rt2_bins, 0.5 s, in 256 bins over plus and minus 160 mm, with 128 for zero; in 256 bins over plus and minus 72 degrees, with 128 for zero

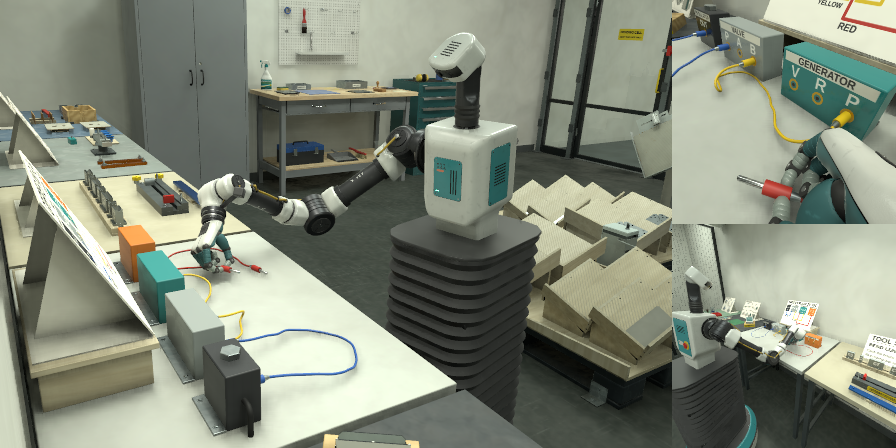R 584 -316 20, -14 50 -86, 96 26 0, 2, tips 18 33 106, 19 57 108, 7 44 66, -10 40 59, -21 39 53. Base. Camera 1358 833 612, -68 -66 -32, -71 71 3

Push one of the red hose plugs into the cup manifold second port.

0 129 100 153 130 132 95 254 127 122 132 127 133 133 128 129 125 128 129 125 127 130 126 128 128 128
